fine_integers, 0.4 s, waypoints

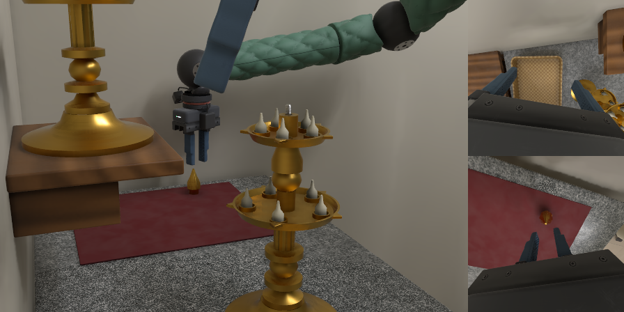R 709 -654 856, 1 0 -100, -80 -60 -1, 31. L 804 141 1154, 35 5 -93, -19 -97 -13, 110. Base. Camera 876 545 1205, -20 -94 -27, -98 21 0
70895,-65358,85626,-28017,14057,-202,3062,80357,14051,115449,-29840,3218,-5334,11000,0,0,0

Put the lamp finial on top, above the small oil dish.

71364,-66636,84721,-27858,14622,-39,3010,80299,14085,115479,-29839,3216,-5350,11000,0,4,-2
